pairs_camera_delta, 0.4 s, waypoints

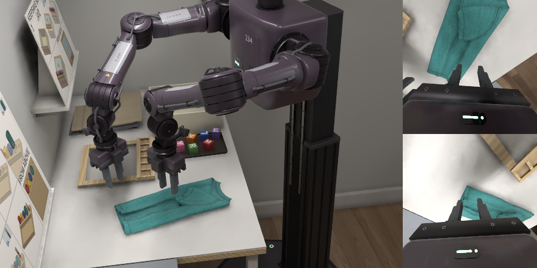R -261 139 1684, 11 86 50, 63 -45 64, 34. L -95 153 1629, 5 85 52, 74 32 -60, 37. Base. Camera 1096, -5 -85 -52

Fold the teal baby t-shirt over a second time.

R: position x=+2 y=+16 z=+9 rotation rx=+0.5 ry=+13.9 rz=+7.1 grip=+4 | L: position x=-28 y=+16 z=-16 rotation rx=+0.3 ry=-15.1 rz=-10.6 grip=+3 | base forward=+0 left=+0 turn_left=+0.0
